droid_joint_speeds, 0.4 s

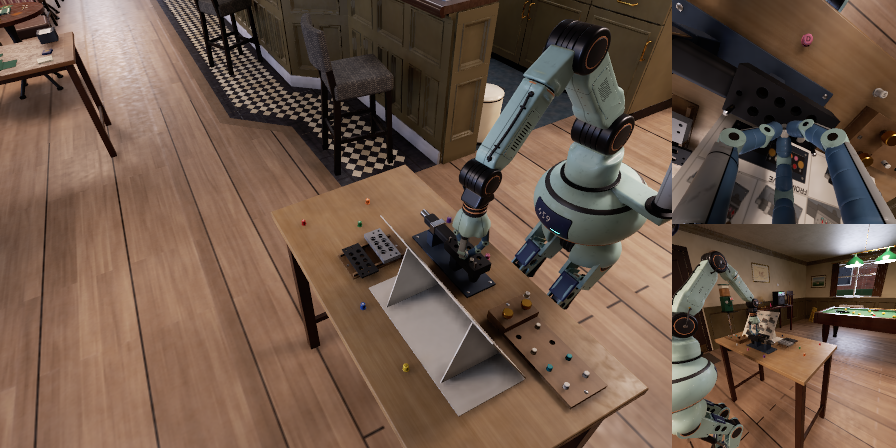R joints -10 25 106 -2 41 -81, 460 81 108, 0 0 -100, -4 100 0, 7, tips 0 -11 146, 11 6 146, -10 6 146. Torso joints 277. Base. Camera 1058 739 1003, -24 -70 -67, -92 39 -8

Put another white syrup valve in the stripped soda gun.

[0.00, 0.01, 0.00, 0.00, -0.01, 0.00, 1.00, 0.000, 0.000, 0.000, 0.000, 0.000, 0.000, 0.000, 0.000, 0.000, 0.000, 0.000, 0.000, 0.000]
